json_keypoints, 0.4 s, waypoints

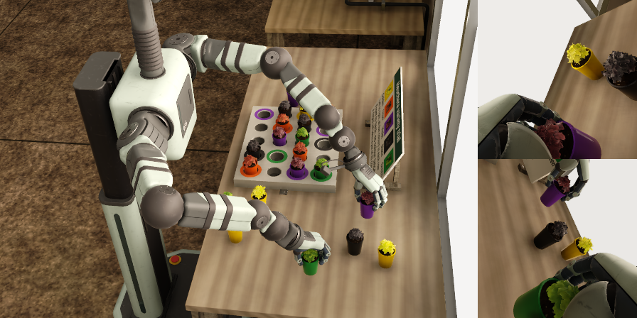R 496 -303 95, 0 0 -100, 86 51 0, 38, tips 13 14 104, 18 66 106, 3 65 105, -11 60 102. L 637 -79 88, 1 0 -100, -86 51 -1, 38, tips 13 -13 104, 18 -64 105, 4 -65 105, -10 -59 102. Base. Camera 598 -1388 1370, -18 74 -65, 98 17 -8
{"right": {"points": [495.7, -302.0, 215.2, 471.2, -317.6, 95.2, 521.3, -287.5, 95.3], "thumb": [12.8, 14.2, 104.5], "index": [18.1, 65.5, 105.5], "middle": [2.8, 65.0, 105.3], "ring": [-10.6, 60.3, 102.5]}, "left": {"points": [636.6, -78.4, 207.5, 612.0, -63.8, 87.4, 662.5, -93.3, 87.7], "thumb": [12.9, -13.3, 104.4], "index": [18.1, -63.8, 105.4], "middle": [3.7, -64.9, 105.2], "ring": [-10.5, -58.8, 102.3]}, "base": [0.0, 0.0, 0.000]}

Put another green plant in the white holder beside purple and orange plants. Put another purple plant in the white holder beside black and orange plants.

{"right": {"points": [452.5, -214.5, 250.8, 435.2, -228.6, 130.9, 470.1, -202.8, 130.7], "thumb": [13.4, 22.3, 103.5], "index": [17.8, 59.8, 105.1], "middle": [2.9, 61.3, 104.6], "ring": [-10.6, 58.9, 102.5]}, "left": {"points": [610.0, -6.3, 248.0, 592.8, 5.7, 127.9, 629.0, -18.3, 128.1], "thumb": [13.7, -22.5, 103.3], "index": [17.9, -57.8, 104.4], "middle": [3.7, -61.7, 105.1], "ring": [-10.5, -58.0, 102.3]}}
